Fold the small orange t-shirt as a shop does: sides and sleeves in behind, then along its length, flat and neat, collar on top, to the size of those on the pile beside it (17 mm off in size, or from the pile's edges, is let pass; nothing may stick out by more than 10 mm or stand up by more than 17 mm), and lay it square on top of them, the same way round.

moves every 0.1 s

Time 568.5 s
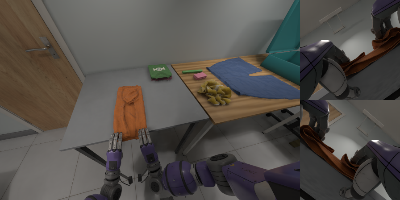C547 R490629308476512596484402508044t515518624i521576626m504576625r487576622e563600263 L461629303493512599488598487043t515482625i521424626m504424625r487424622e428602205 E489547

R500500499499500500500t500501500i500499500m500499500 L500499499499500500500i500501500m500501500
R501499498498500500500 L500499498498500500500
R501499497497500500500t500502500i500498500r500498500 L501499497498500500500t500499500m499500500r500502500
R501499496497500499500t500501500i500499500r500499500 L501499496497500500500i500501500m500501500r500501500
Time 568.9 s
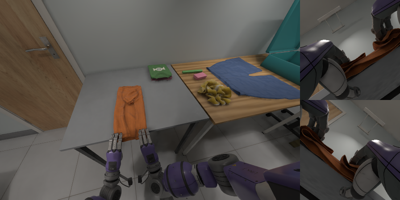C547 R490629307476515596484402511041t515519625i521575626m504575625r487575622e565600263 L461629302493515599488598485042t515481625i521424626m504424625r487425622e427602203 E489547

R501499496497500499500t500501500i500498500r500497500e504498502 L501498496497500499500m501500500r500502500
R501499496496500500500m500499500r501500500 L501498495496500499500t500495499i500503499m500502500r500505500
R501498496496500500500m499500500r500499500 L501498495496500499500t500499500i500502500m500502500r500501500
R501498495496500499500t500505499i500496499m500498499r500495500 L501498496496500500500t500496500i500502500m500501500r500504500
